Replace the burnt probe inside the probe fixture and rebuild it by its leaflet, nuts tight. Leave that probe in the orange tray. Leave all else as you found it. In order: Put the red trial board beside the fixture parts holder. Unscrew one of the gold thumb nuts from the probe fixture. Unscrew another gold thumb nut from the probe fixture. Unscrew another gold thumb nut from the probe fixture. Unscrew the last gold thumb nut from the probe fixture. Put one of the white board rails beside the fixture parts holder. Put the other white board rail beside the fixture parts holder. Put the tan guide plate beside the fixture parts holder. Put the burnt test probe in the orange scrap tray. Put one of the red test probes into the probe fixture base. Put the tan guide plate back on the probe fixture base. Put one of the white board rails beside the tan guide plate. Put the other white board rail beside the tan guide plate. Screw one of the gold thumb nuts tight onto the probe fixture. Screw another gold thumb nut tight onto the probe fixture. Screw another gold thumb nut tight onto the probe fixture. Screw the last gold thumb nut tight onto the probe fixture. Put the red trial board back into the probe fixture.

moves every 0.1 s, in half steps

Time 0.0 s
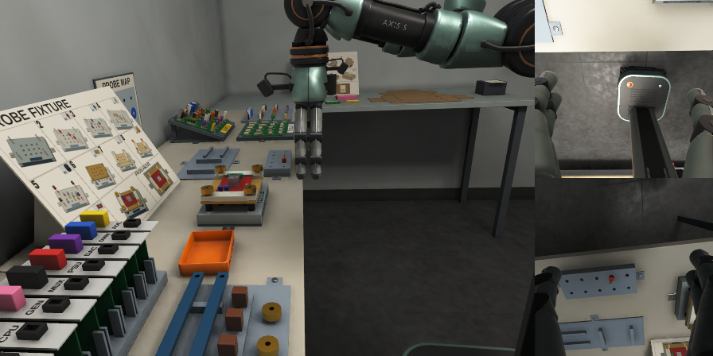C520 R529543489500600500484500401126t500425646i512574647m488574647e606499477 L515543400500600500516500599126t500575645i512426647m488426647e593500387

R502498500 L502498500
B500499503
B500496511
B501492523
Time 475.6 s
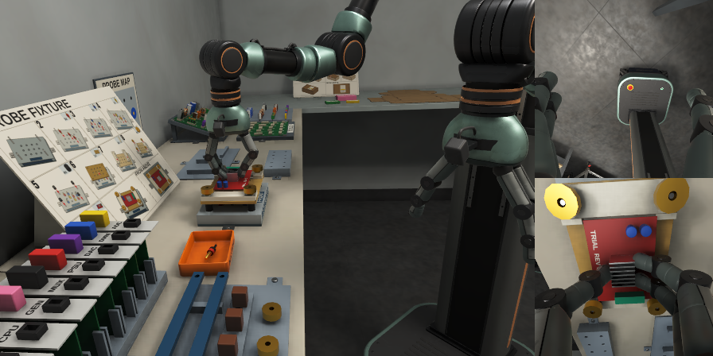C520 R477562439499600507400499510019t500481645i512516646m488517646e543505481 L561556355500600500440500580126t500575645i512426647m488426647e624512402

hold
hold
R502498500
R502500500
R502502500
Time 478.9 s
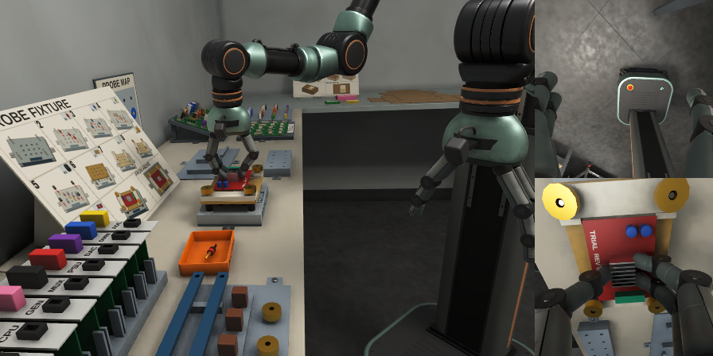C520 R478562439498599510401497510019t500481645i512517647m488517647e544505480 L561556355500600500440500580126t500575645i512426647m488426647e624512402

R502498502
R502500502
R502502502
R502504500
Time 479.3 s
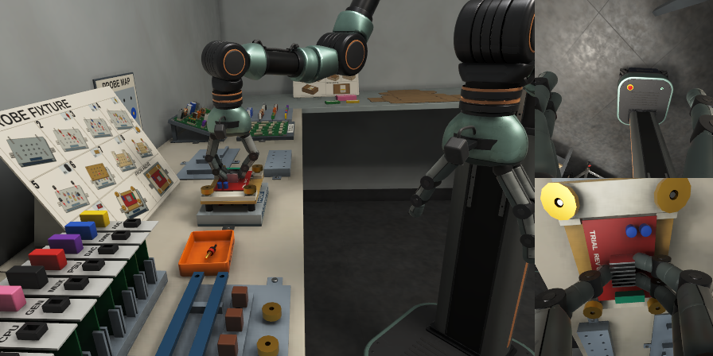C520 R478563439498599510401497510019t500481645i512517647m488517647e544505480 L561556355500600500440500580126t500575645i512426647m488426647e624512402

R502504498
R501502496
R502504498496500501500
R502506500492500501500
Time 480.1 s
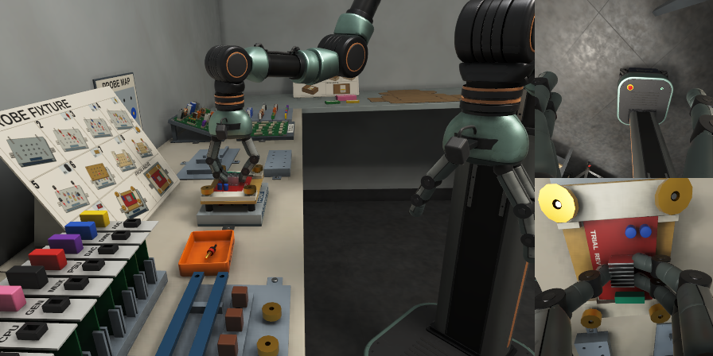C520 R478565439496600503401496511019t500480645i512516646m488516646e545507483 L561556355500600500440500580126t500575645i512426647m488426647e624512402

hold
R502496500
R502488500
R502478500
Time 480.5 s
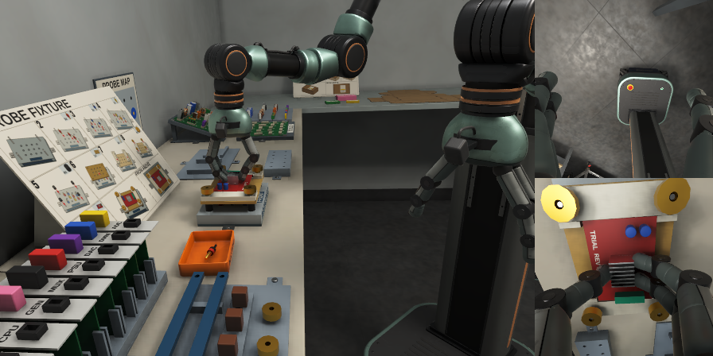C520 R478564439496600503401496511019t500480645i512516646m488516647e545507483 L561556355500600500440500580126t500575645i512426647m488426647e624512402

R502474502
R504480501
hold
hold
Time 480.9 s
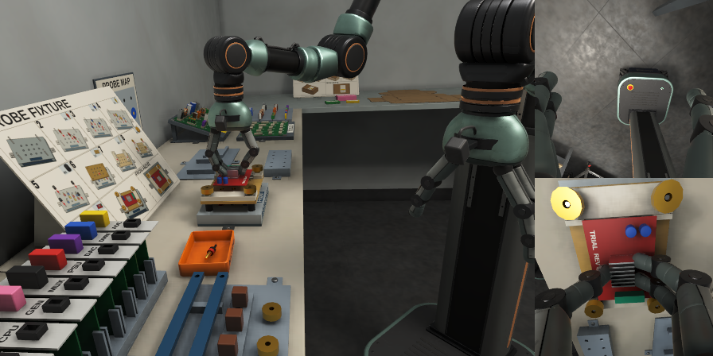C520 R478560439497600503401496511019t500480645i512516646m488516647e545507483 L561556355500600500440500580126t500575645i512426647m488426647e624512402

hold
R498498500505502495500
R498498500511502493500
R500502500509500495500
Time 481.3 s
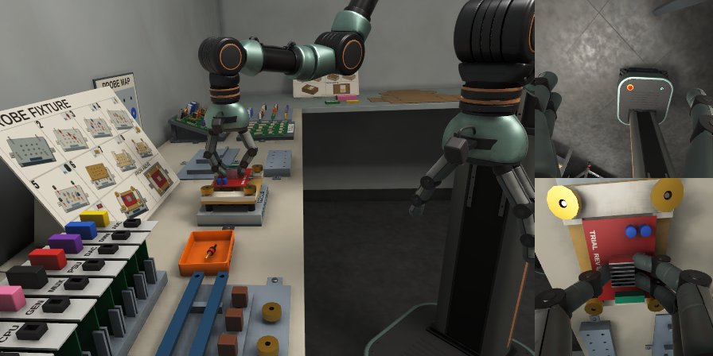C520 R477561439500600507401499511019t500480645i512516646m488516647e543505481 L561556355500600500440500580126t500575645i512426647m488426647e624512402

R502508500506500499500
R502506502
hold
hold
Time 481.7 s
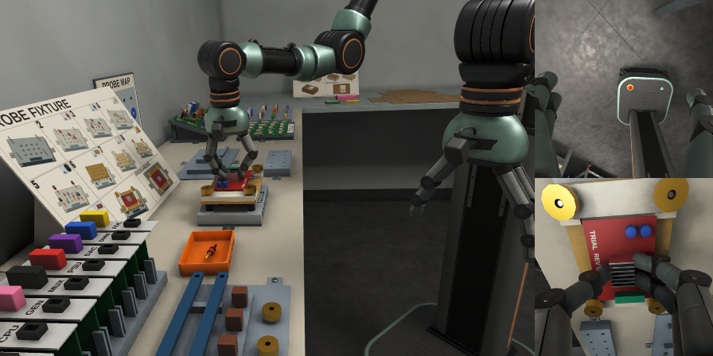C520 R477562439500600509401499511019t500480645i512516646m488516647e542505480 L561556355500600500440500580126t500575645i512426647m488426647e624512402

hold
hold
R502500500500498500500
R502502500
R502504500
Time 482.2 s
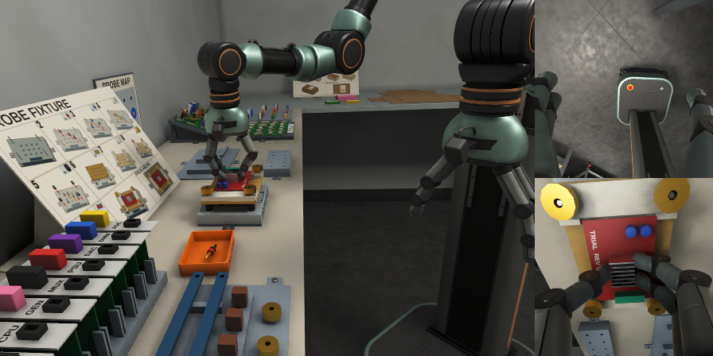C520 R477563439500600509401499511019t500480645i512516646m488516647e542505480 L561556355500600500440500580126t500575645i512426647m488426647e624512402

R502504498
R501502496
R502504498496500501500
R504506499492500501500
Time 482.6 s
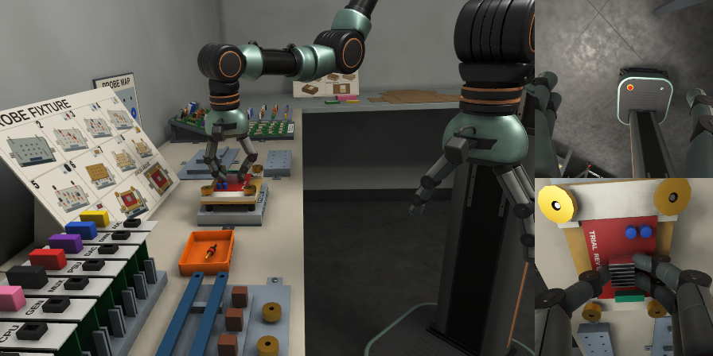C520 R477563439500600509401499511019t500480645i512516646m488516647e542505480 L561556355500600500440500580126t500575645i512426647m488426647e624512402

R502508502490500501500i500489496m500488495
R502508502490500501500
hold
hold
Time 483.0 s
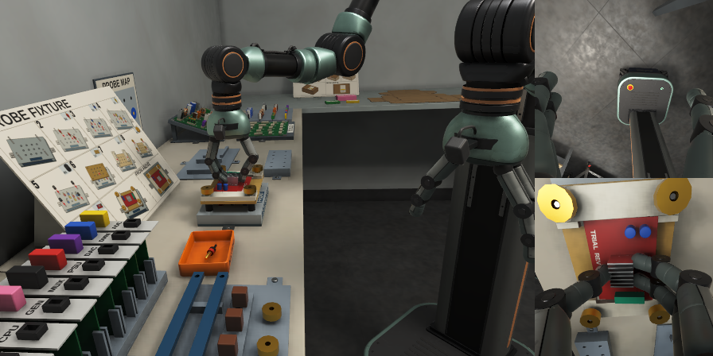C520 R477565439499600503401498511019t500480645i512515646m488516646e543506483 L561556355500600500440500580126t500575645i512426647m488426647e624512402

R502496500
R502488500
R502478500
R504472499
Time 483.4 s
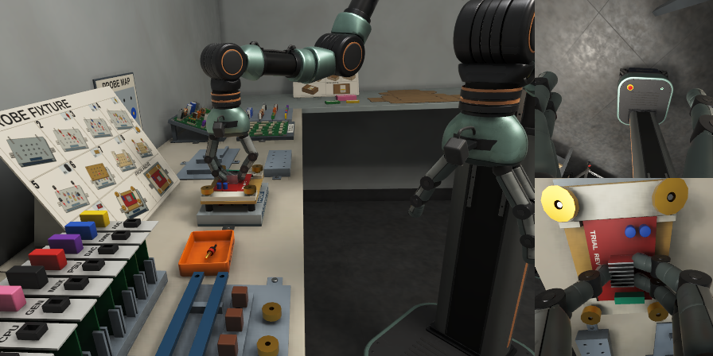C520 R477563439499600503401499511019t500480645i512516646m488516646e543506483 L561556355500600500440500580126t500575645i512426647m488426647e624512402

R504480501
R504492501
hold
hold
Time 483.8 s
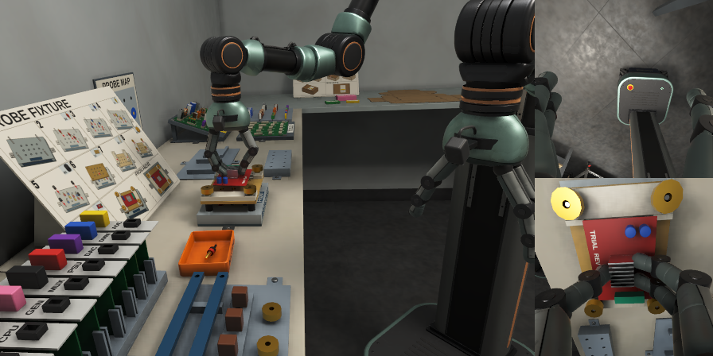C520 R477560439499600502401499511019t500480645i512516646m488516646e543506483 L561556355500600500440500580126t500575645i512426647m488426647e624512402

hold
hold
R502498502505500495500
R500500502509502491500
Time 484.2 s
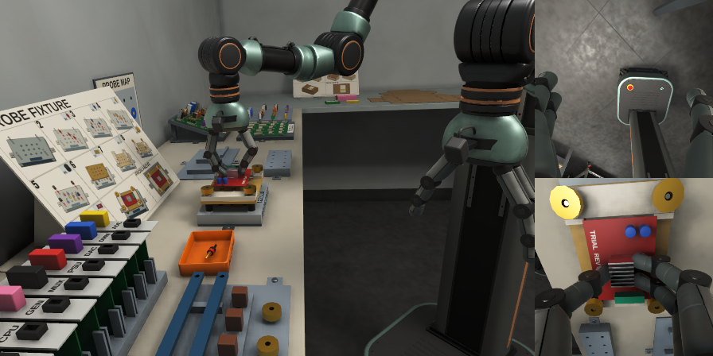C520 R477561439501600505401501511019t500480645i512516646m488516646e543505482 L561556355500600500440500580126t500575645i512426647m488426647e624512402

R500504502509502493500
R502508500
R504504499502500500500
hold
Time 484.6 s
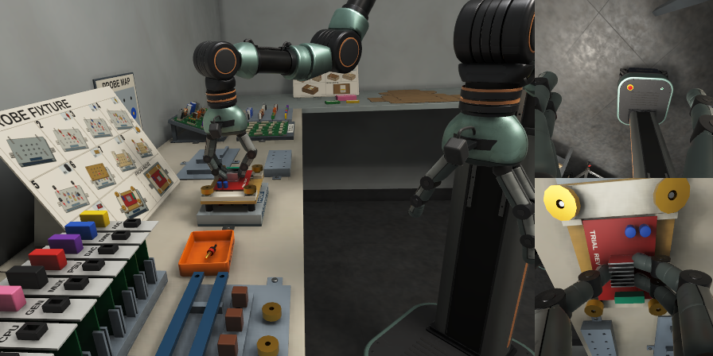C520 R477562439504600508401503512019t500480645i512516646m488516646e541504480 L561556355500600500440500580126t500575645i512426647m488426647e624512402

hold
R502500502
hold
R502502502
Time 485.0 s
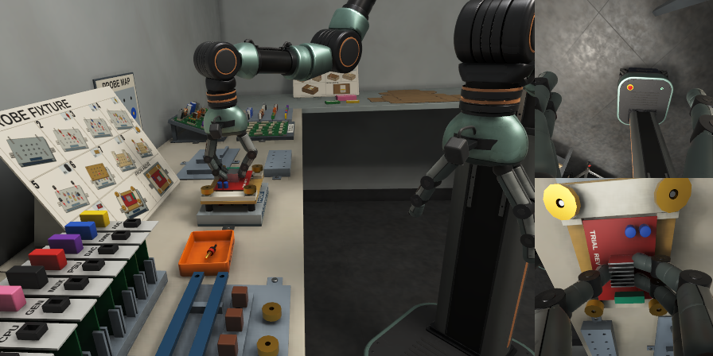C520 R477563439504600508401503512019t500480645i512516646m488516646e541504480 L561556355500600500440500580126t500575645i512426647m488426647e624512402

R502504500
R502504498
R501502496
R502502498496500501500
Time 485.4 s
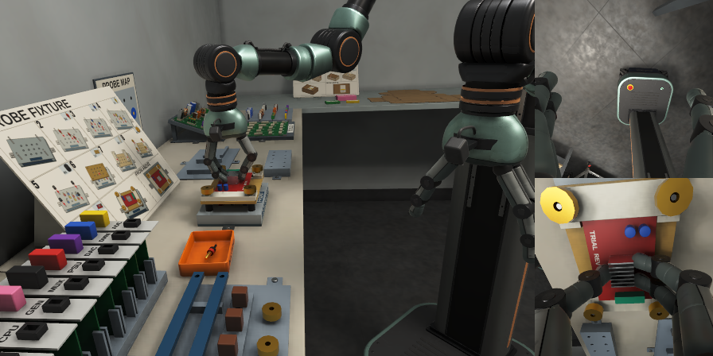C520 R477564439504600508401503512019t500480645i512516646m488516646e541503479 L561556355500600500440500580126t500575645i512426647m488426647e624512402

R502504502492500501500
R502506504490500501500
R502506504490500501500
hold
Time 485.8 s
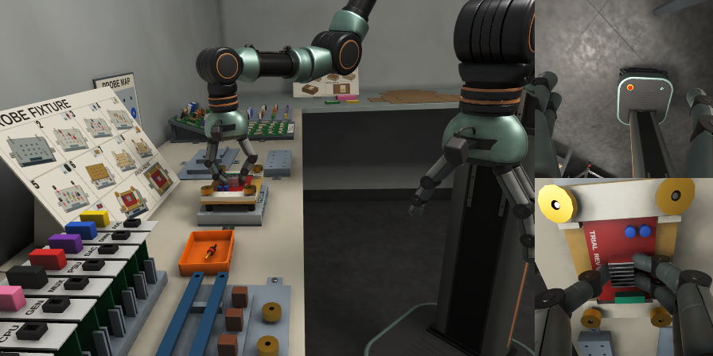C520 R477565439503600502401503511019t500480645i512516646m488516646e541505483 L561556355500600500440500580126t500575645i512426647m488426647e624512402

hold
R502498500i500490497m500489496
hold
Rt500513495i500493498m500492497
Rt500504499i500497499m500497499
Rt500499500i500501500m500501500
Rt500498500i500502500m500502500
Rt500497500i500503500m500503500
Rt500496500i500504500m500504500
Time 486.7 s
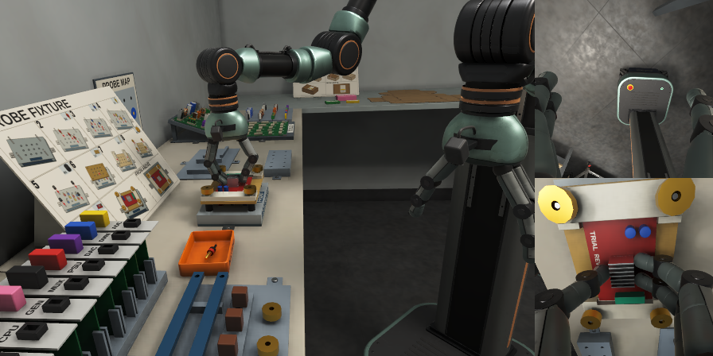C520 R477565439503600501401503511024t500478645i512518646m488518646e541505483 L561556355500600500440500580126t500575645i512426647m488426647e624512402

R502496502t500487500i500514500m500513500
R502478502t500490500i500514500m500513500
R502458502t500492500m500511500
R502448502
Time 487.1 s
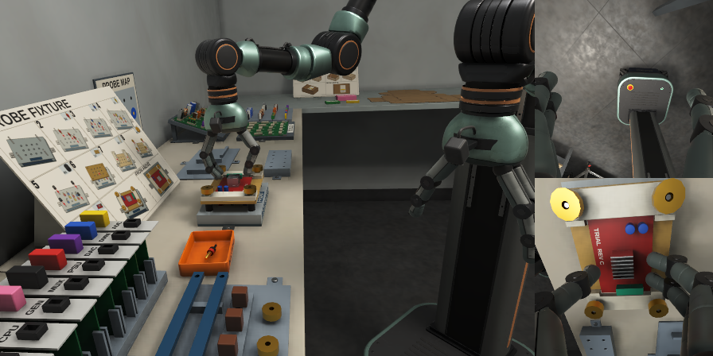C520 R477561439503600501401503511047t500467645i512531647m488531646e541505483 L561556355500600500440500580126t500575645i512426647m488426647e624512402

R502448502
R502448502
R502450500
R502448500
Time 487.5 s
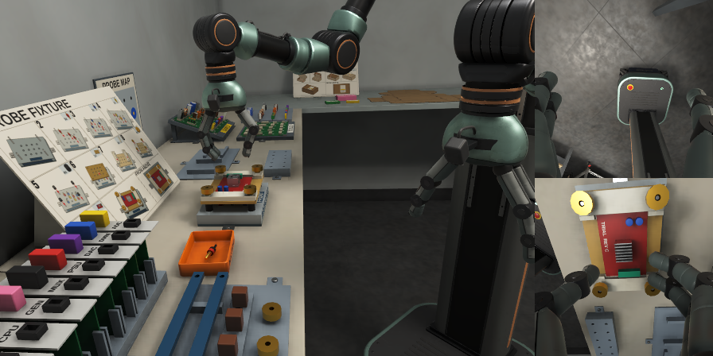C520 R477549439503600501401503511050t500466645i512533646m488533646e540504484 L561556355500600500440500580126t500575645i512426647m488426647e624512402

R502452500
R504468501
hold
hold
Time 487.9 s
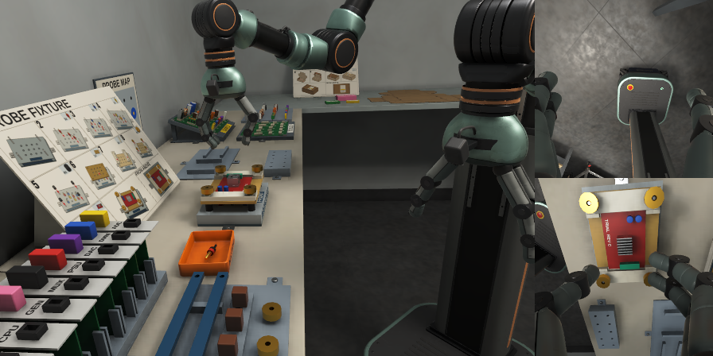C520 R478544439503600501401503511050t500466645i512533646m488533646e539504483 L561556355500600500440500580126t500575645i512426647m488426647e624512402

hold
hold
hold
R502498500
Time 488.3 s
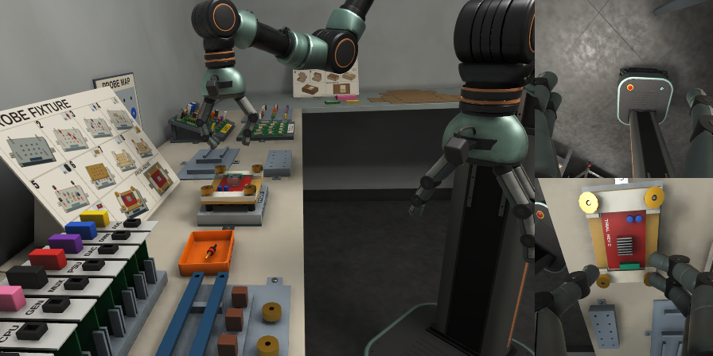C520 R477544439503600501401503511050t500466645i512533646m488533646e539504483 L561556355500600500440500580126t500575645i512426647m488426647e624512402

hold
hold
hold
hold
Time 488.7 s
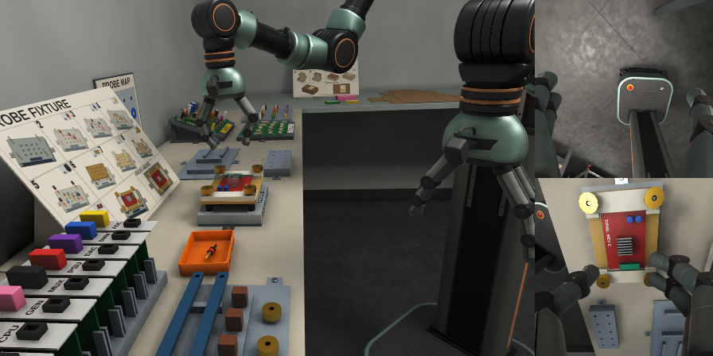C520 R477544439503600501401503511050t500466645i512533646m488533646e539504483 L561556355500600500440500580126t500575645i512426647m488426647e624512402

done
